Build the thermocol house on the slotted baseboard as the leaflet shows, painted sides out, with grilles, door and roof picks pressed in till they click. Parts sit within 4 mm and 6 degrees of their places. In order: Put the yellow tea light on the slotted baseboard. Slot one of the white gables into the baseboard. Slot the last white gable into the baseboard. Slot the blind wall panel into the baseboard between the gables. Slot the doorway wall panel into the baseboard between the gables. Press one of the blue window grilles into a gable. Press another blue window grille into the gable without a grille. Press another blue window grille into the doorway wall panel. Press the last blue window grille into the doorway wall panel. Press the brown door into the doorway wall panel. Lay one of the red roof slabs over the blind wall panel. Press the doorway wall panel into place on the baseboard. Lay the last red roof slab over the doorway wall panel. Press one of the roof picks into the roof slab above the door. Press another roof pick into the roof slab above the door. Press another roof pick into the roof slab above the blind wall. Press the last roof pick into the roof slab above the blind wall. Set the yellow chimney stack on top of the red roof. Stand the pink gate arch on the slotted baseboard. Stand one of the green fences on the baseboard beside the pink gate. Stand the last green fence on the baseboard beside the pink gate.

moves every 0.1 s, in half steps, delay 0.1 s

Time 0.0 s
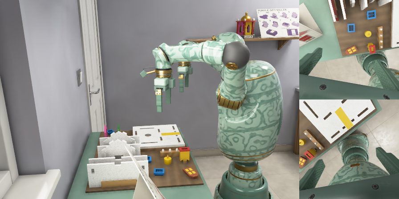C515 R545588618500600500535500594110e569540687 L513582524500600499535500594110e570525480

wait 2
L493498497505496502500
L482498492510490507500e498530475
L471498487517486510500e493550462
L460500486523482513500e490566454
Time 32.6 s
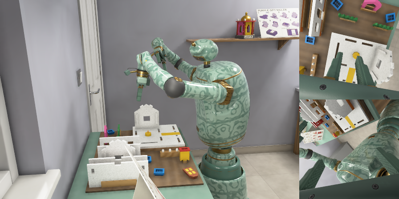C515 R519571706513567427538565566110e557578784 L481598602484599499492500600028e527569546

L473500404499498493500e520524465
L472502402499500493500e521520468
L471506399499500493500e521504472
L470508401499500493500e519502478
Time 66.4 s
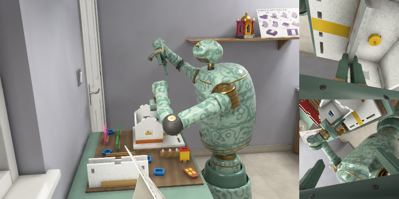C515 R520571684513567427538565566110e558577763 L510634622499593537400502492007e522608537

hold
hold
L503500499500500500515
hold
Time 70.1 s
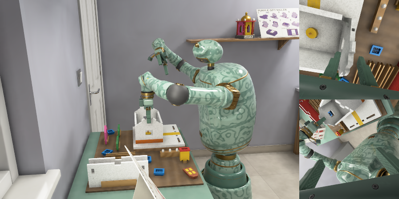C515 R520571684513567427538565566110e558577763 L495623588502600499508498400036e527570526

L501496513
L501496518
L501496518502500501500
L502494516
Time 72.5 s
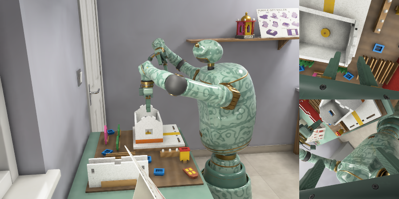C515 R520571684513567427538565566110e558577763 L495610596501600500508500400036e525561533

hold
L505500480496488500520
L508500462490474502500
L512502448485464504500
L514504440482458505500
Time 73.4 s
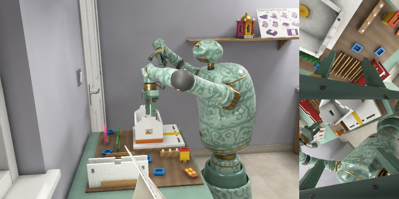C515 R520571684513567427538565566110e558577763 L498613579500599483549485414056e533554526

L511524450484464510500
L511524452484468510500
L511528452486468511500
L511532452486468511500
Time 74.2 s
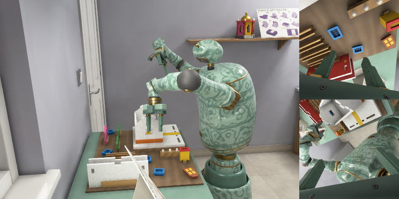C515 R520571684513567427538565566110e558577763 L503627558499592462587482453056e538555520

L513566422484460521500e507542470
L510566423486464522500e508564462
L508566429487472518500e514572460
L503562440492480514500e517570462
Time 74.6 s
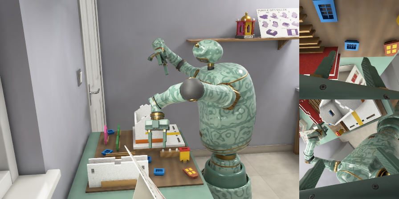C515 R520571684513567427538565566110e558577763 L506641541498586450598492483056e540564513

L502550457497490507500e517556472
L502536472e512536483
L499518487499500502500
hold
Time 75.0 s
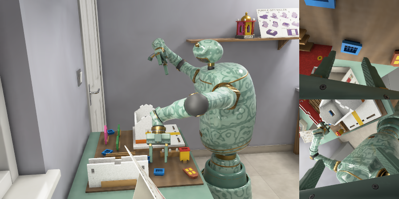C515 R520571684513567427538565566110e558577763 L506654530498584446600498493056e543577506

hold
hold
hold
hold
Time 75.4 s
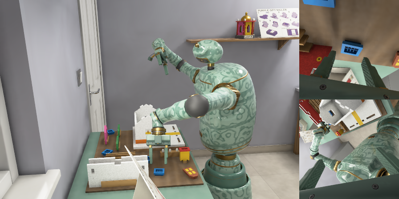C515 R520571684513567427538565566110e558577763 L506654530498584446600498493056e543577506

hold
L501500503
hold
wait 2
L504514491500498500500
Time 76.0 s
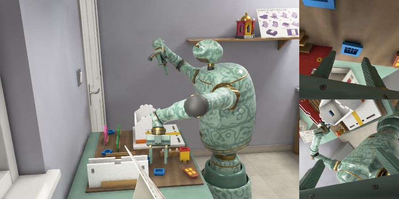C515 R520571684513567427538565566110e558577763 L506654530498584446600498493056e543577507

L505528485
L502530481
L501524483500500500496
L502514490
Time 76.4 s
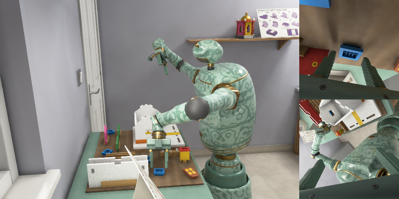C515 R520571684513567427538565566110e558577763 L506658527498584445600498494056e544580506

L501504498500500500496
hold
L500500500500500500496
hold
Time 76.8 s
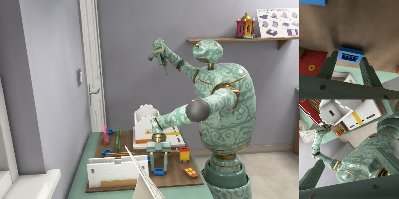C515 R520571684513567427538565566110e558577763 L507660526499584445600498494046e544581505

L500496500500500500496
L502476501
L502454501502500501496
L500432504506498501505
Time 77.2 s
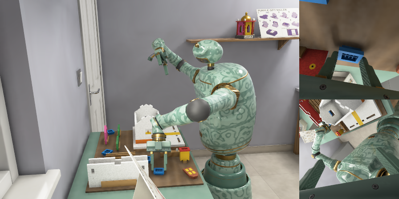C515 R520571684513567427538565566110e558577763 L507658526499584445600498494046e545580505

L498424514515498500500
L493442534532498501500
L491468553549496504500
L491484553551496503500
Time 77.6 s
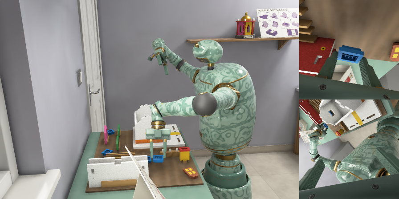C515 R520571684513567427538565566110e558577763 L505644532498593462600501495046e553574501

L492492547548496502500
L492496542541496501500
L493498541539498502500
L493500541540498503500
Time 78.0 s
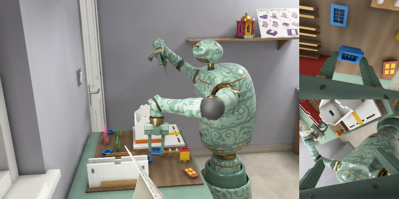C515 R520571684513567427538565566110e558577763 L503642543496600495600504499046e558578497

L494502543543496502500
L495502541542496499500
L495502540538498499500
L495502546539498500500
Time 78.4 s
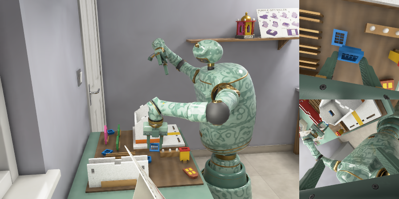C515 R520571684513567427538565566110e558577763 L501642552495596526600504503046e561582496

L492502551542498499500
L493502550542498499500
L494500548538498498500e497512501
L494498561546498496500e492516503
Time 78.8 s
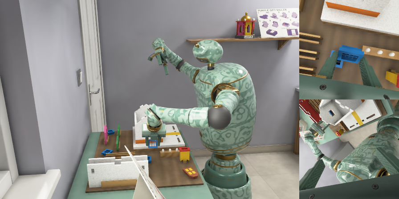C515 R520571684513567427538565566110e558577763 L499642562494584554600503506046e562586495

L492496576552496497500e489528504
L491496584549496498500e481532509
L492494586540498498500
L497496571525500498500
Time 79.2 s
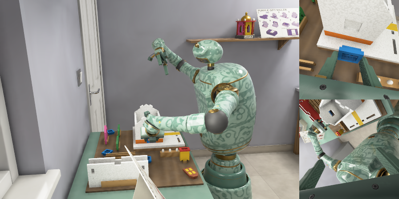C515 R520571684513567427538565566110e558577763 L496641578493561579600499509046e557592498

L499498550
L502498525503500499500
hold
hold
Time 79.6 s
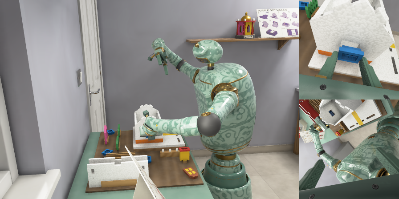C515 R520571684513567427538565566110e558577763 L496641587494555583600497509046e554594499

L502500501
L501500503
L498496505503502503500
L493494510506502507500
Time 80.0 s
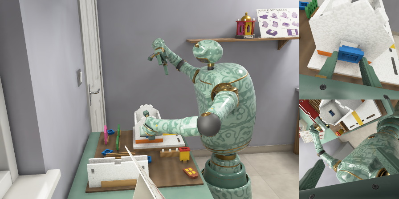C515 R520571684513567427538565566110e558577763 L495641588494554584600498509046e554594499

L493496515505500504500
L497498516
L501498513
L500498509
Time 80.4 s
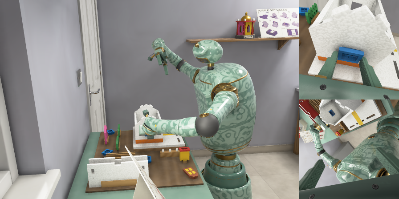C515 R520571684513567427538565566110e558577763 L494640591493552585600500509046e552595500

L501500507
L501500507
hold
hold
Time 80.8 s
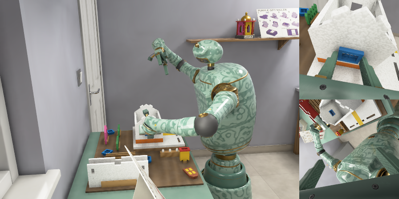C515 R520571684513567427538565566110e558577763 L494640592493552585600500509046e551595501

L502500496
L501500492
hold
hold
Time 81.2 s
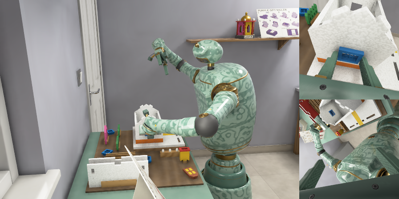C515 R520571684513567427538565566110e558577763 L494640591493552585600500509046e552595500

hold
L501498498500500500510
L501498498500500500505
hold
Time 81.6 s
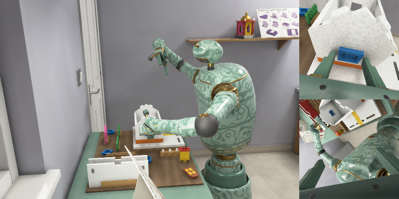C515 R520571684513567427538565566110e558577763 L494640591493552585600500509051e552595500

hold
R496502500501502498460 L502496496
R478510499507512490460 L504486477
R461518498512522483460 L505470459497500501500e527478484
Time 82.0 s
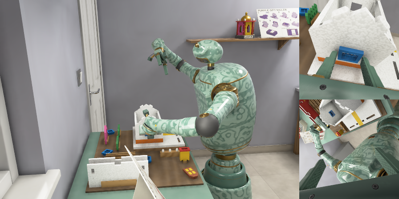C515 R518572684512568428542562566075e557577762 L495639589493552585600500509051e554594500

R445526495517532477481 L513450447493498506500
R439532494520536474500 L523434444486498511500
R444528492519534478500 L531424446482496516500
R452526489515532482500 L537418453478496519500
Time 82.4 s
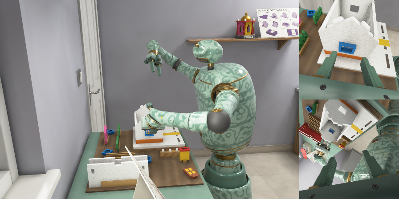C515 R507578683509575434565546561056e551575760 L498628578488557581599507510051e562589495

R453528488515534482500 L540412459476496520500
R448530488515534481500 L542414466473496521540
R449532486515534482500 L540420474471496520540
R455532484514534484500 L537428481472496518539
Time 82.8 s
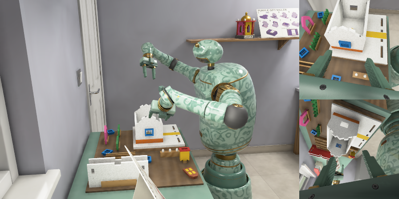C515 R494585680504582442586527544056e542574754 L509607570474570566596526510091e578582491

R455530482513532486500 L534438487476498515500
R454532481513534486500 L531446490479498512500
R451536478513536486500 L528450491482498511500
R451538478513538486500 L530446492480498511500
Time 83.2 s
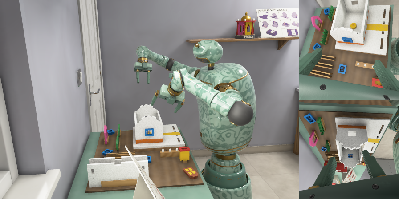C515 R484593675500587451597512521056e534573749 L516595567465577553593537507110e581579491

R455536478512534488500 L534440489476500513500
R455538478509534489500 L533438486476500513500
R447546472512542488500 L527446488481498509500
R438556468515548487500 L519462491486498507500
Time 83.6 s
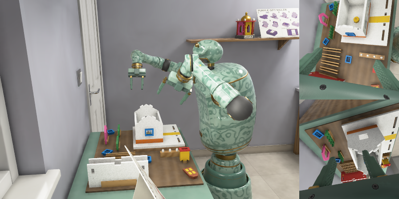C515 R475601671496591458600503498056e528573743 L522584565458581541589545501110e580575491

R431564462514552489500 L509482495492500503500
R431570462513554491500
R431572462512556492500
R431574464512554492500
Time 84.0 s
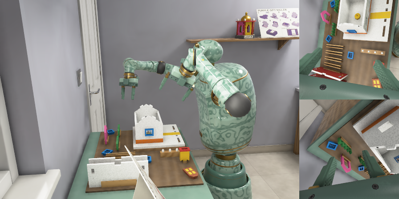C515 R460616663491595470591496459056e518575731 L524580564457582536588547499110e578572492

R431576464511552494500
R434576466510550498500
R435578469507550499500
R436580471506546501500
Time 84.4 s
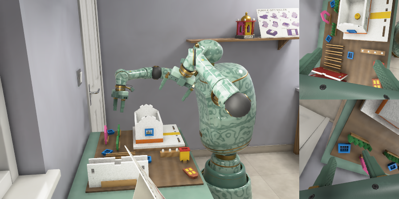C515 R445633655486598483568497427056e509581715 L524580564457582536588547499110e578572492

R445580475505538502500
R460574482505526502500
R476560489504514502500
R487542494
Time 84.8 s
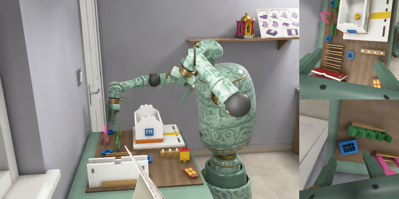C515 R434651650483598491547500412056e504591695 L524580564457582536588547499110e578572492

R494518499
hold
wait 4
R502498501
hold
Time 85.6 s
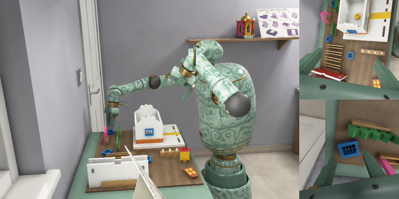C515 R433653649482598491547501412056e504593693 L524580564457582536588547499110e578573492

hold
R500516500498498499500
R501532498
R499536497498498499500
